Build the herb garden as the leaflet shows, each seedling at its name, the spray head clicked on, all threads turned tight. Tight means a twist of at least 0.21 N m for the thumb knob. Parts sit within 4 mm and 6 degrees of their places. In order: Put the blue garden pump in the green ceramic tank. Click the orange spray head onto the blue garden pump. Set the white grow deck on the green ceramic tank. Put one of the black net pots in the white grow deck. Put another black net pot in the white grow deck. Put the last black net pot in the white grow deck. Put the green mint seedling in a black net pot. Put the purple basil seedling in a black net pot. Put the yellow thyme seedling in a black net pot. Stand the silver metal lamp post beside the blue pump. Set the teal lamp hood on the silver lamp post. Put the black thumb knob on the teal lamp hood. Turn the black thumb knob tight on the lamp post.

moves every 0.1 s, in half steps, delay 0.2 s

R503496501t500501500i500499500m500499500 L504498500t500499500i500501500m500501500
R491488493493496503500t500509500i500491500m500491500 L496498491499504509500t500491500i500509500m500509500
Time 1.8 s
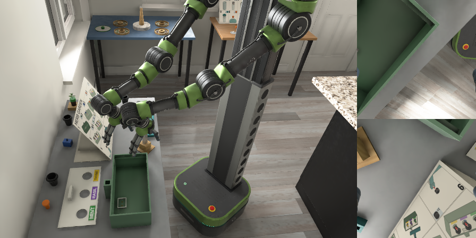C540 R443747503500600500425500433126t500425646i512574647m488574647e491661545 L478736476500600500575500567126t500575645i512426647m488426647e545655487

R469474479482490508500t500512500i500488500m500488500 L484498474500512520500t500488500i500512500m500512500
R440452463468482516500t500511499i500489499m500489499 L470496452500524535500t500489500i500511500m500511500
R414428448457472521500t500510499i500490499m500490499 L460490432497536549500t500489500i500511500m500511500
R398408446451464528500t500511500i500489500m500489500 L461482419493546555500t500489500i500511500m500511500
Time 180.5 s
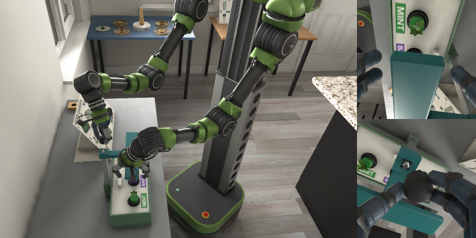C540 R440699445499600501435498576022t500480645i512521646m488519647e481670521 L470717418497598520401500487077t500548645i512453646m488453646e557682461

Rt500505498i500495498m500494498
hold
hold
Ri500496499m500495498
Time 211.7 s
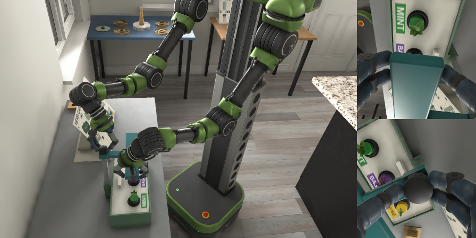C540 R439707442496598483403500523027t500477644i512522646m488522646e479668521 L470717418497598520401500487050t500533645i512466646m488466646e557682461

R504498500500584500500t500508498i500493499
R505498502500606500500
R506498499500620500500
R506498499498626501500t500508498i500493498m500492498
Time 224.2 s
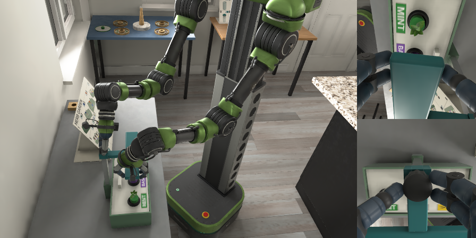C540 R440707442483598496470499595028t500478645i512522647m488523646e492681528 L470717418498598521401500487050t500533645i512467646m488466646e556681461

R499496503499372498500
R500496504499378498500
R502496504498414496500
R503496503499454498500t500501500
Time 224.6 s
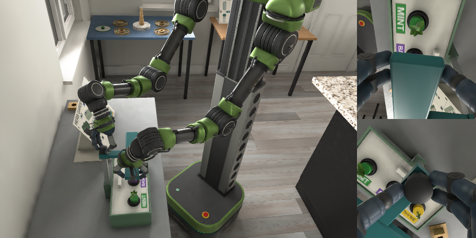C540 R439708442490598485413499549027t500478644i512522646m488523646e484675525 L470717418498598521401500487050t500533645i512467646m488466646e556681461

hold
hold
hold
R501498502500504500500t500501501i500501500m500496500
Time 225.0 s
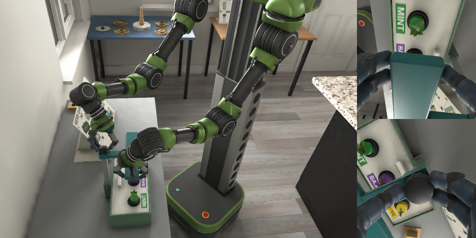C540 R440707442496598483402500522027t500478644i512522646m488523646e480669521 L470717418498598521401500487050t500533645i512467646m488466646e556681461

R501498502500510500500t500502501
R503498501500530500500t500498501m500501500
R503498501500552500500t500506498i500494499m500495498
R504498500500570500500t500514494i500488497m500488496
R504498500500580500500t500520491i500484495m500483494
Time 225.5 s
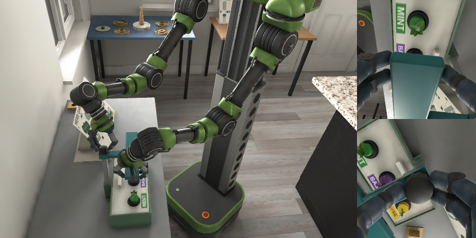C540 R440707442495598483404500527027t500478645i512523646m488522647e480669521 L470717418498598521401500487050t500533645i512467646m488466646e556681461

R504498500498584501500
R504496500498584501500t500519493i500484495m500483495
R504496500498584501500
R504496500498584501500
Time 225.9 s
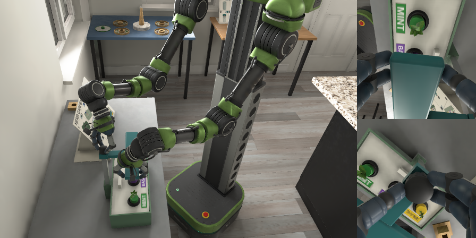C540 R440708442489599488425500566023t500481644i512520646m488521646e485676526 L470717418498598521401500487050t500533645i512467646m488466646e556681461

R504498498498586501500
R504498498498586501500
R504498500500584500500
R504498500500584500500
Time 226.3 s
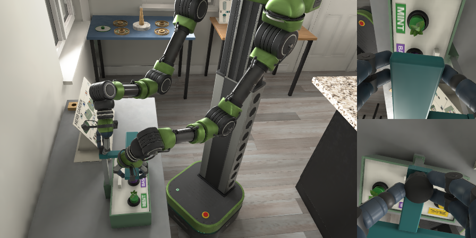C540 R440708442484599494465500594022t500481644i512520646m488520646e491680528 L470717418498598521401500487050t500533645i512467646m488466646e556681461

R504498500501584502500
R504496498501580502500
R504496500499558503500
hold
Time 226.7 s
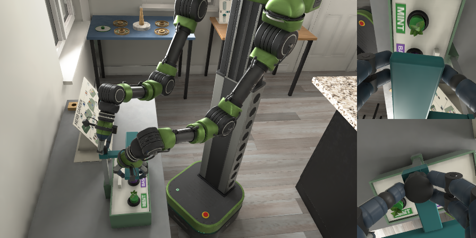C540 R439708441484599504520500598022t500481644i512520646m488519646e495681526 L470717418498598521401501487050t500533645i512467646m488466646e556681461

hold
hold
hold
R505498502502498499500t500514495i500488496m500489496
